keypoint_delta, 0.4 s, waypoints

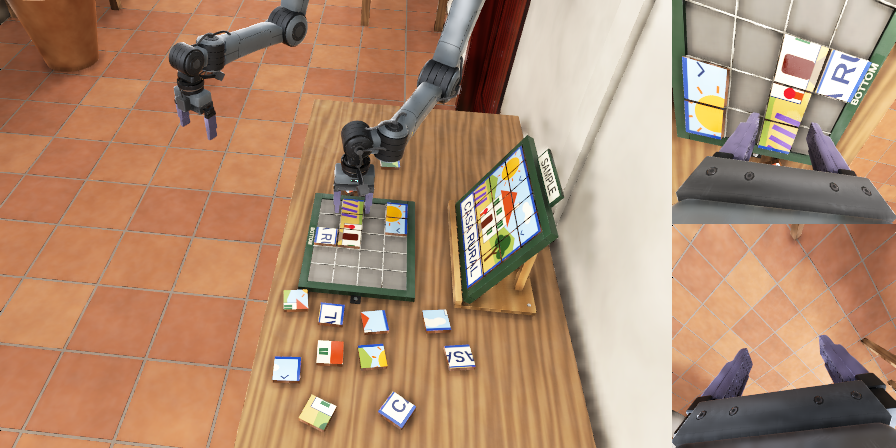R -355 928 1303, 0 100 0, 81 0 -58, 94. L 73 978 1048, 0 100 0, -100 0 1, 67. Base. Camera 1873, 2 71 71, 100 -3 0

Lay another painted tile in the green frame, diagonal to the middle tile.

R500500501 L503504638512502459492500542 B500500500
